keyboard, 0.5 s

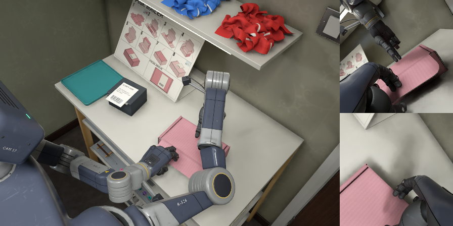R 147 828 634, -26 86 -43, 44 51 74, 60, tips 15 8 125, 23 82 125, 6 84 125, -10 40 66, -21 39 59. L 35 868 521, 32 86 39, -54 50 -67, 30, tips 15 -25 124, 24 -70 126, 7 -69 125, -10 -41 66, -21 -39 60. Base. Camera 925, 3 76 65, 100 -4 0

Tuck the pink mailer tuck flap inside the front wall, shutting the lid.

R> z5 index 1 5 0 middle 1 1 1 L> d6 f13 w8 k3 j3 x1 index 0 2 -1 middle -1 0 1
